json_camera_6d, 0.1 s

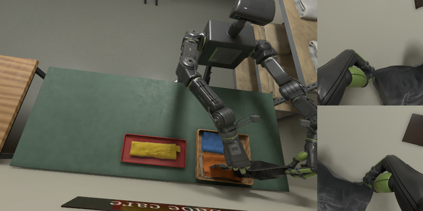R 335 246 604, 40 69 60, -2 66 -75, 0, tips 13 43 124, 24 48 125, 7 50 127, -10 43 56, -22 42 51. L 525 264 608, -47 67 58, 5 -64 77, 0, tips 14 -45 124, 24 -49 125, 6 -49 126, -10 -43 56, -22 -42 51. Base. Camera 1005, 8 -33 -94
{"right": {"position": [0.335, 0.246, 0.604], "rotation": [0.915, -0.293, -0.278, -0.018, 0.657, -0.753], "gripper": 0.000, "thumb": [0.013, 0.043, 0.124], "index": [0.024, 0.048, 0.125], "middle": [0.007, 0.050, 0.127], "ring": [-0.010, 0.043, 0.056], "little": [-0.022, 0.042, 0.051]}, "left": {"position": [0.525, 0.264, 0.608], "rotation": [-0.883, -0.385, -0.268, 0.046, -0.639, 0.767], "gripper": 0.000, "thumb": [0.014, -0.045, 0.124], "index": [0.024, -0.049, 0.125], "middle": [0.006, -0.049, 0.126], "ring": [-0.010, -0.043, 0.056], "little": [-0.022, -0.042, 0.051]}, "base": [0.000, 0.000, 0.000]}

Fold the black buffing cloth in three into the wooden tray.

{"right": {"position": [0.335, 0.245, 0.604], "rotation": [0.915, -0.294, -0.277, -0.017, 0.657, -0.754], "gripper": 0.000, "thumb": [0.021, 0.082, 0.101], "index": [0.017, 0.030, 0.115], "middle": [0.003, 0.028, 0.112], "ring": [-0.010, 0.043, 0.056], "little": [-0.021, 0.041, 0.051]}, "left": {"position": [0.525, 0.264, 0.608], "rotation": [-0.883, -0.385, -0.267, 0.047, -0.639, 0.768], "gripper": 0.000, "thumb": [0.020, -0.082, 0.101], "index": [0.017, -0.029, 0.115], "middle": [0.004, -0.030, 0.112], "ring": [-0.010, -0.043, 0.056], "little": [-0.021, -0.042, 0.051]}, "base": [0.000, 0.000, 0.000]}
